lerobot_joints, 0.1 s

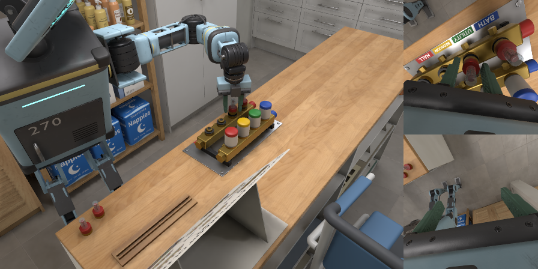R joints 40 133 6 116 -42 92 -157, 307 -394 345, 0 0 -100, 0 -100 0, 110. L joints 124 104 -97 120 -90 95 166, 304 526 96, 0 0 -100, 51 86 0, 40. Torso joints 438. Base. Camera 989 -93 763, -62 43 -65, 59 80 -3
{"right_j1.pos": 39.9, "right_j2.pos": 132.7, "right_j3.pos": 5.9, "right_j4.pos": 116.3, "right_j5.pos": -42.1, "right_j6.pos": 92.0, "right_j7.pos": -157.2, "right_grip.pos": 100, "left_j1.pos": 124.0, "left_j2.pos": 104.4, "left_j3.pos": -96.7, "left_j4.pos": 120.5, "left_j5.pos": -90.4, "left_j6.pos": 94.9, "left_j7.pos": 165.6, "left_grip.pos": 37, "t1.pos": 437.9, "forward.pos": 0.0, "left.pos": 0.0, "turn_left.pos": 0.0}

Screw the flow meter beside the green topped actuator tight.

{"right_j1.pos": 39.9, "right_j2.pos": 132.7, "right_j3.pos": 5.9, "right_j4.pos": 116.3, "right_j5.pos": -42.1, "right_j6.pos": 92.0, "right_j7.pos": -157.1, "right_grip.pos": 100, "left_j1.pos": 124.0, "left_j2.pos": 104.4, "left_j3.pos": -96.7, "left_j4.pos": 120.5, "left_j5.pos": -90.4, "left_j6.pos": 94.9, "left_j7.pos": 165.6, "left_grip.pos": 0, "t1.pos": 437.9, "forward.pos": -0.1, "left.pos": 0.0, "turn_left.pos": 0.0}
